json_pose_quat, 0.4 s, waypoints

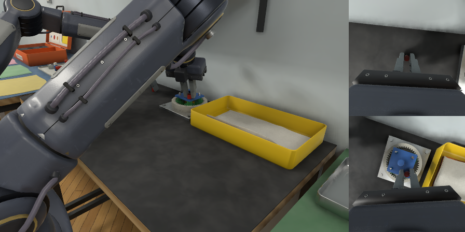R 619 -22 886, 36 13 -92, 35 -94 0, 14. L 677 222 839, 43 -2 -90, -5 -100 0, 14. Base. Camera 60 -515 1144, 64 65 -41, 71 -71 -1
{"right": {"position": [0.619, -0.022, 0.886], "rotation": [0.033, -0.965, -0.174, -0.194], "gripper": 0.014}, "left": {"position": [0.677, 0.222, 0.839], "rotation": [0.006, 0.976, -0.023, 0.218], "gripper": 0.014}, "base": [0.000, 0.000, 0.000]}

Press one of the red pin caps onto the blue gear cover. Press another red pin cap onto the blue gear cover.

{"right": {"position": [0.621, -0.022, 0.871], "rotation": [0.033, -0.966, -0.174, -0.188], "gripper": 0.000}, "left": {"position": [0.678, 0.222, 0.839], "rotation": [0.005, 0.976, -0.023, 0.218], "gripper": 0.000}}
